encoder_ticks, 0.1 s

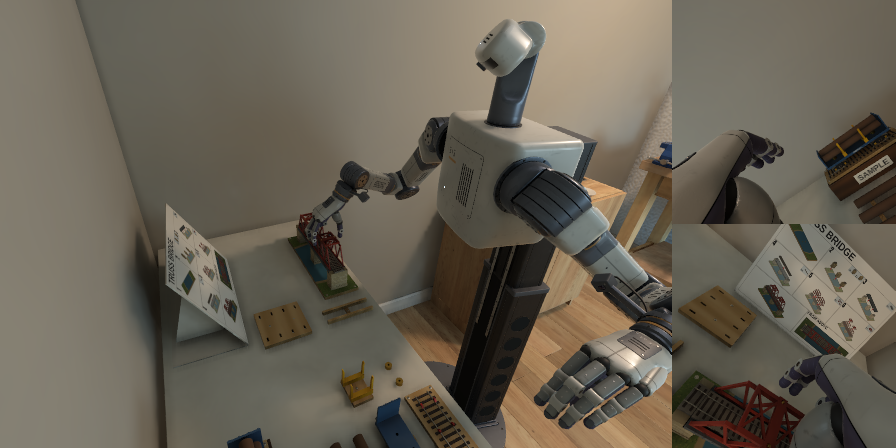R joints 0 42 -11 135 31 -82 23, 422 -233 153, -1 0 -100, 97 23 -1, 77, tips 15 -1 124, 24 92 125, 6 92 125, -10 41 61, -22 39 55. L joints -49 5 89 142 94 -56 -25, 208 499 328, 56 14 -82, -79 -21 -58, 96, tips 15 12 123, 21 -106 124, 4 -106 125, -13 -107 122, -28 -104 102. Torso joints 781. Base. Camera 568 729 778, -16 -85 -51, -98 18 1
2045,2521,1920,3581,2402,1114,2313,77,15,-1,124,24,92,125,6,92,125,-10,41,61,-22,39,55,1489,2106,3062,3668,3117,1407,1758,96,15,12,123,21,-106,124,4,-106,125,-13,-107,122,-28,-104,102,781,0,0,2048

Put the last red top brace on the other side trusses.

2045,2522,1920,3581,2402,1114,2313,76,15,1,124,24,92,125,6,92,125,-10,41,63,-21,39,59,1489,2106,3062,3668,3117,1407,1758,96,15,12,123,21,-106,124,4,-106,125,-13,-107,122,-28,-104,102,781,0,0,2048
